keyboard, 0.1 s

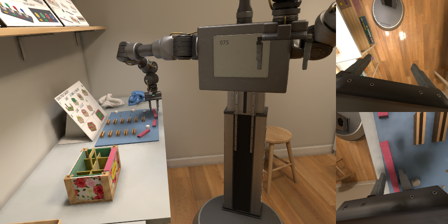R -133 533 1531, 0 100 0, -99 0 -15, 36. L 323 137 707, 0 100 0, 91 0 -41, 110. Base. Camera 576, -3 34 94, 100 8 0

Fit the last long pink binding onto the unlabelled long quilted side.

R> f4
